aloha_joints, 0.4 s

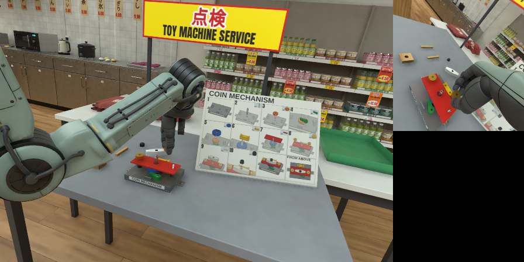R joints 46 7 112 32 -97 -49, 477 -245 113, 1 0 -100, 97 23 1, 17, tips 20 35 149, 31 73 150, 8 70 149, -13 51 68. Torso joints 773. Base. Camera -176 -342 419, 94 2 -35, 6 -99 10
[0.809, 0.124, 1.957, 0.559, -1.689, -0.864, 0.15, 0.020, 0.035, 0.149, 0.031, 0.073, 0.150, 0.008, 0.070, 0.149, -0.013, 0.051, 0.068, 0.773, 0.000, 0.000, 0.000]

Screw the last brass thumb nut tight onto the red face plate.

[0.882, 0.124, 1.888, 0.589, -1.688, -0.974, 0.03, 0.020, 0.044, 0.146, 0.030, 0.067, 0.148, 0.008, 0.066, 0.148, -0.013, 0.052, 0.067, 0.773, 0.000, 0.000, 0.000]
